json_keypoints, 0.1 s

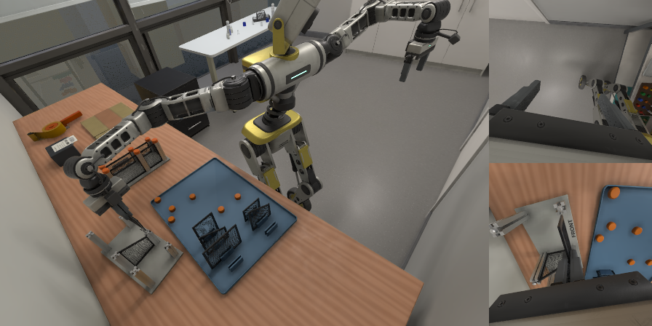R 68 -716 957, 16 7 -98, -38 93 0, 2. L 300 431 1069, 0 0 -100, 0 -100 0, 110. Base. Camera 676 -583 1551, -63 34 -70, 58 80 -13
{"right": {"points": [48.1, -723.9, 1075.4, 71.9, -726.0, 957.3, 63.5, -705.3, 957.3]}, "left": {"points": [300.1, 430.7, 1189.1, 300.3, 365.8, 1069.0, 300.0, 495.8, 1069.1]}, "base": [0.0, 0.0, 0.000]}

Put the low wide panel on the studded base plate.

{"right": {"points": [48.8, -724.4, 1070.7, 71.6, -726.2, 952.5, 63.9, -707.5, 952.4]}}
